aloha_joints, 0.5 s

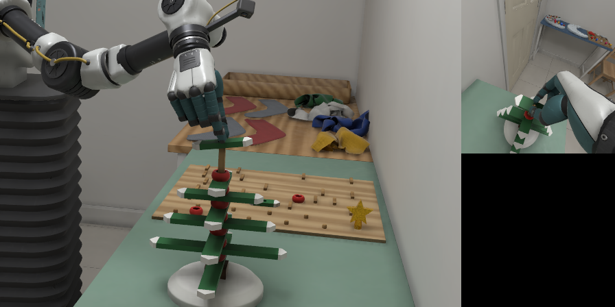R joints 59 42 55 -6 -86 76, 535 -698 273, 36 -6 -93, -17 -99 0, 3, tips 16 32 124, 16 56 125, 7 45 64, -10 43 57, -22 42 51. Torso joints 304. Base. Camera 507 -1669 513, 4 96 -27, 100 -3 5
[1.031, 0.729, 0.966, -0.098, -1.493, 1.329, 0.04, 0.016, 0.032, 0.124, 0.016, 0.056, 0.125, 0.007, 0.045, 0.064, -0.010, 0.043, 0.057, -0.022, 0.042, 0.051, 0.304, 0.000, 0.000, 0.000]

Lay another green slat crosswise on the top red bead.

[0.983, 0.731, 0.969, -0.082, -1.462, 1.358, 0.00, 0.015, 0.039, 0.122, 0.017, 0.050, 0.123, 0.007, 0.045, 0.064, -0.011, 0.042, 0.056, -0.021, 0.041, 0.052, 0.304, 0.000, 0.000, 0.000]
